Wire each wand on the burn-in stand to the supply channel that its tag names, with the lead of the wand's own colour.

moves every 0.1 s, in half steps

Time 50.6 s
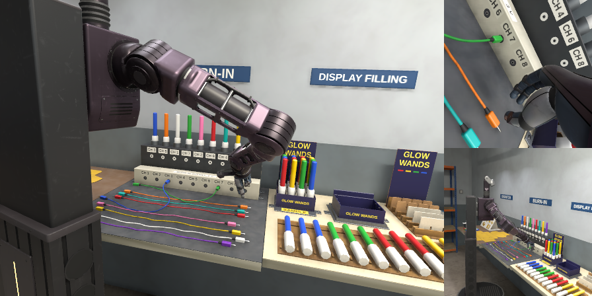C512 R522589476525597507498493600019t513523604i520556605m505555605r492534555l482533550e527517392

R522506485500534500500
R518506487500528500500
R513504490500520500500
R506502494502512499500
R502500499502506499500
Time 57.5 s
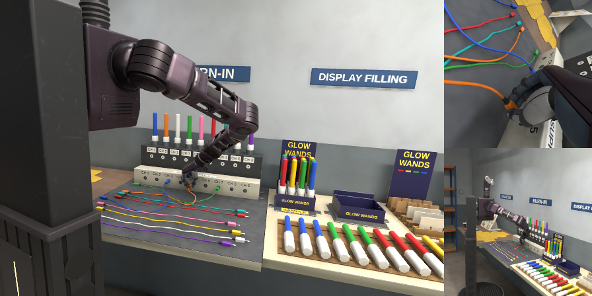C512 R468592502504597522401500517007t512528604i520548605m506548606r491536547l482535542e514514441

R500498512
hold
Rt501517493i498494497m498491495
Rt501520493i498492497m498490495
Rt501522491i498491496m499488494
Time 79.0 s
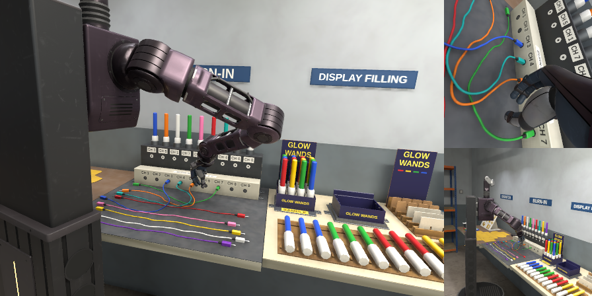C512 R480585484518597514437501577019t513524604i520555605m505555605r492534556l482533550e526514415

R559508459500538500500
R559506459499538498500
R559506459499538498500
R559508459500538500500
R558508460500536500500
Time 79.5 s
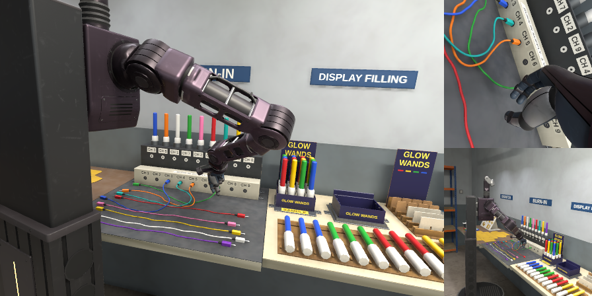C512 R496587473522597507467501594019t513524604i520555605m505555605r492534556l482533550e528514398

R559506459499536498500
R560506461499538498500
R559508462500538500500
R559508459500538500500
R556506461499536498500e501482474
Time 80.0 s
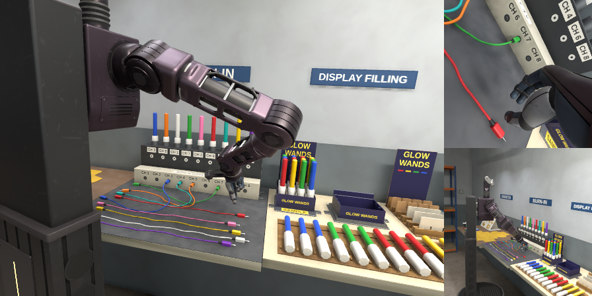C512 R513589462523597499501501600019t513524604i520555605m505555605r492534556l482533550e528511387

R552506466499532498500e502482480
R541504474499526498500
R523504484500516500500
R511500491500508500500
hold
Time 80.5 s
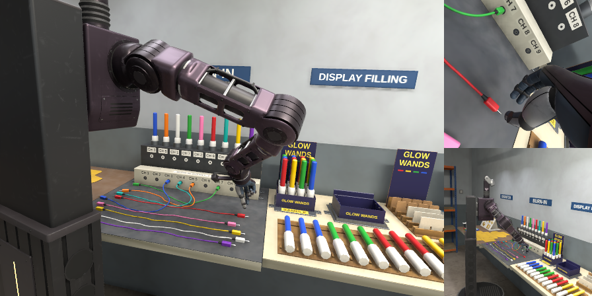C512 R522590455522597494521502598019t513524604i520555605m505555605r492534556l482533550e528509383

hold
R498500501
hold
R497502502
R492514502501500497500
R486528503
R484536504
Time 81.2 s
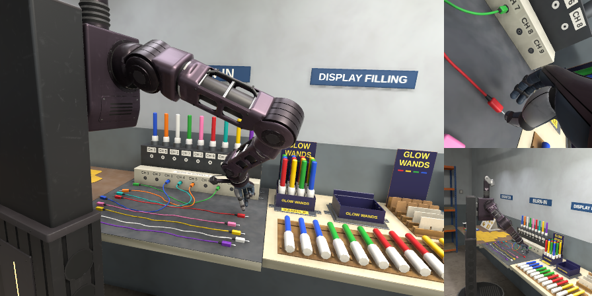C512 R521593456523597494521501598019t513524604i520555605m505555605r492534556l482533550e528511384

R484536504500502500500
R490530503
R494522501
R496512500
hold
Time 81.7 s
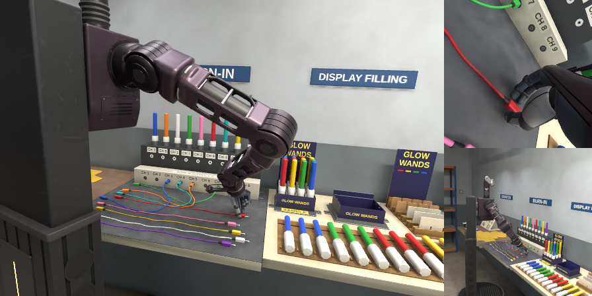C512 R519600456523597494522501598019t513524604i520555605m505555605r492534556l482533550e526517386

hold
Rt500504500i500497500m500496500
R498500501499500498500
Ri500497500m500496500
Rt500503500i500496500m500496500
Rt500503500m500496500
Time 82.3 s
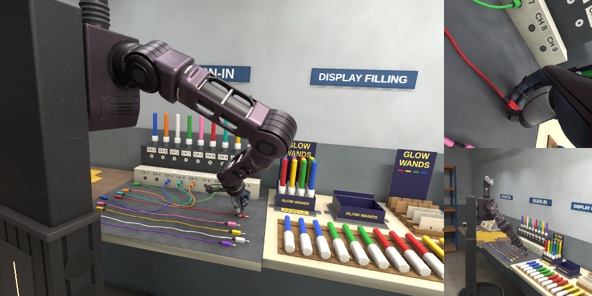C512 R519600456524597494522501598012t513527604i520553605m505551605r492534556l482533550e526517387

Rt500503500i500496500m500496500
Rt500499500i500496500m500501500
Rt500501500i501500500m500499500
Rt501508498i500498499m500496498r500500499
Rt502516495i499495498m499492497r500500497l500500498
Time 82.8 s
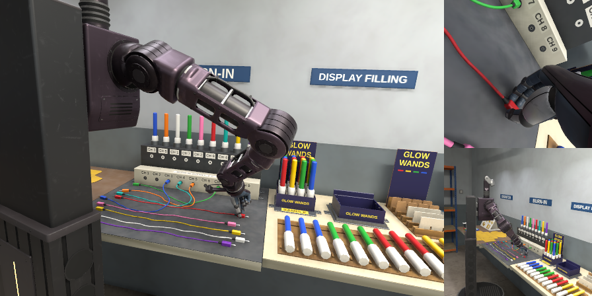C512 R519600456524597494522501598009t513528605i520550605m506550605r492534555l482533550e526517387

Rt502519493i498492497m499491496
Rt501517493
Ri499491497m500491496r500500498l501500498
Rt501516494r500500498
Rr500500498l501500498
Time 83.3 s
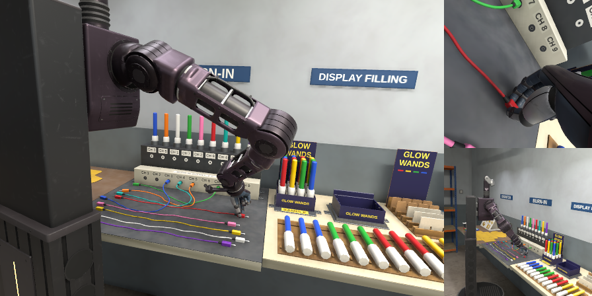C512 R519600456524597494522501598007t513530604i520550605m506549605r492534552l483533547e526517387

R500496500500498500500
R500482500500492500500r500500498l500500498
R498464501500484500500
R499452505502474499500
R501450509502466499500r499501498l500501499
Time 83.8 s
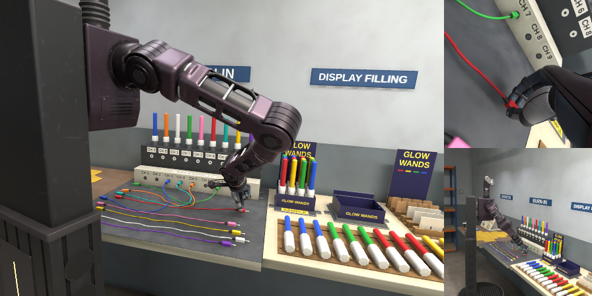C512 R519593457525597497510501599007t513530604i520549605m506549605r492534549l483533545e528511384

R501460513500464500500
R501472518498462501500
R503480521498462501500
R504486523500462500500r500501499l500501499
R503490526500462500500
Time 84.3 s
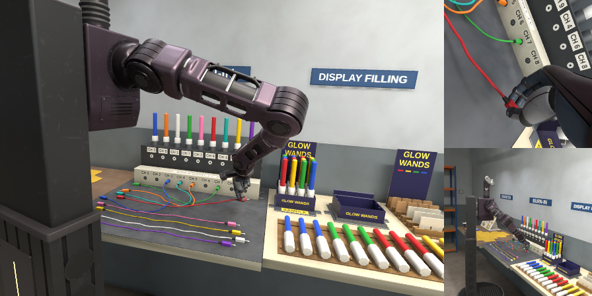C512 R520586461524597505476501597007t513530604i520550605m506549605r491535548l482534544e530504385

R502494527501462502500
R502496527501462502500e513468548
R498498524501464502500e514458561
R496496521500468500500e512452569
R505498518500478496500e507460556
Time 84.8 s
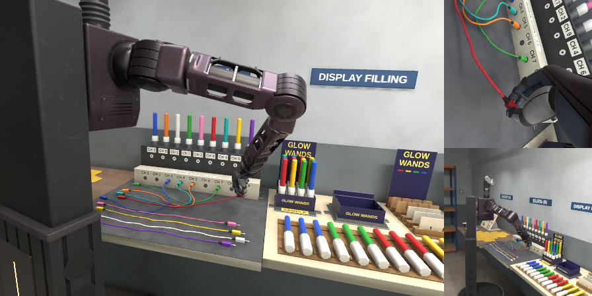C512 R520585468520597514445499584007t513530604i520550605m506549605r492535547l482535543e533495398

R511500515500484496500e499508510
R505498513497478499500e492546474
R499494514499466503500
R500492521501462502500
R500496528503460501500
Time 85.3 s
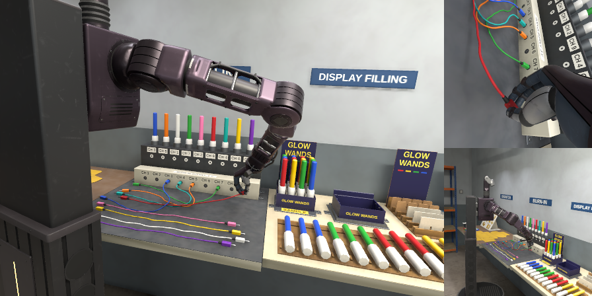C512 R522584473517597518427500569007t513530604i520550605m506549605r492535547l482535543e532502399

R503500529500460500500
R503502529500462500500
R504504528502462499500
R505508529502462499500
R506516531499464498500
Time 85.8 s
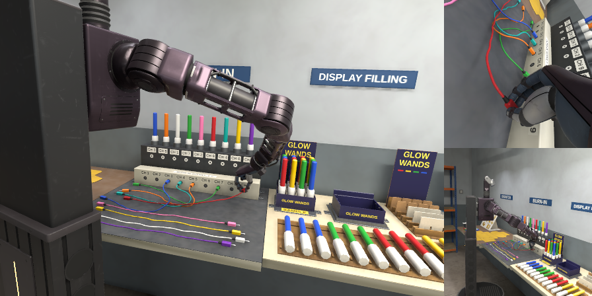C512 R523586481509597523408499539007t513530604i520550605m506549605r492535547l482535543e529509409

R505524532499464498500
R504526530500466500500
R505526525500474500500
R503522517501484497500
hold
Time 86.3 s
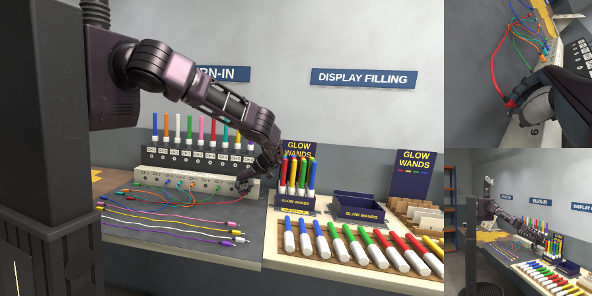C512 R524592488503597525401499514007t513530604i520550605m506549605r492535547l482535543e522516426

R500500500499498498500
R499498498t502517494
hold
hold
R500498504497502499500t502519492i498491496m499490495r500501500
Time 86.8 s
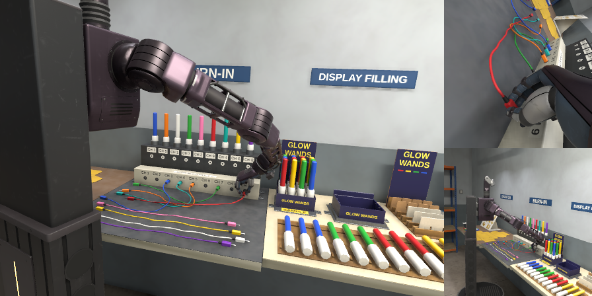C512 R525593488503597525401500512007t513530604i520550605m506549605r492535547l482535543e521516427

R500496512497504499500t503520492i498490496m498489495
R500496516497504499500t503521491
R500496516
Rt502521491
Ri498489496
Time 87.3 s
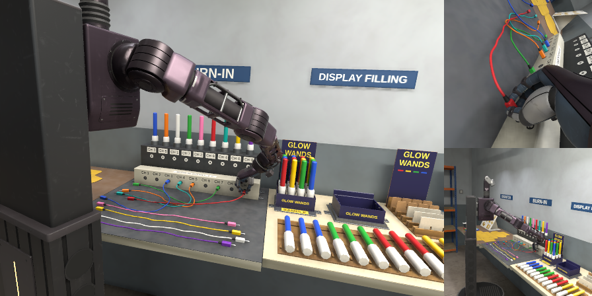C512 R525592491503597522401500514006t514530604i520550605m504548605r492536547l482535543e519517431

hold
hold
R501500506t502522490i498488495m501488493
R502500511
Rt501522490
